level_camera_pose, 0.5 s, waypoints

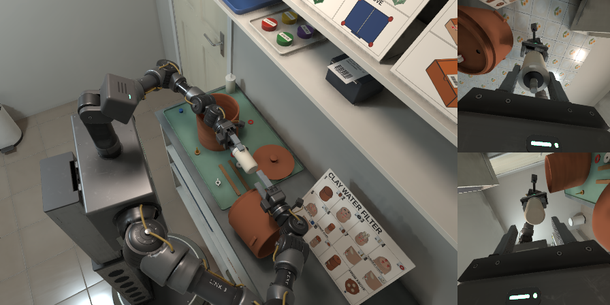R 116 1000 600, -48 0 88, -1 100 -1, 70. L 53 1003 717, 49 0 -87, 0 -100 0, 54. Base. Camera 1317, 1 81 58, 100 -1 0
R529750400452500588499600499070 L513751429549500413500400500054 B500500500

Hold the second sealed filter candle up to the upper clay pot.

R528750401 L513750427548500413499400500044
